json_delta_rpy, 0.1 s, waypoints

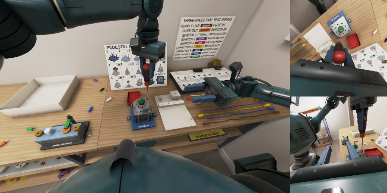R 326 -215 240, 0 100 0, 100 0 0, 48. L 451 -81 258, -1 -1 -100, 72 69 -1, 29. Base. Head -10 45. Camera 110 -13 473, 70 -12 -71, -17 -99 0

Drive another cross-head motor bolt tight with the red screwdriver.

{"right": {"position": {"x": 0.3, "y": 0.9, "z": 0.0}, "rotation": {"roll": 0.1, "pitch": 0.0, "yaw": 0.1}}, "left": {"position": {"x": -0.2, "y": -0.9, "z": 0.0}, "rotation": {"roll": 0.0, "pitch": 0.0, "yaw": 28.5}, "grip": 0.00}, "base": {"forward": -0.1, "left": -0.7, "turn_left": 0.0}, "head": {"pan": 0.1, "tilt": 0.0}}
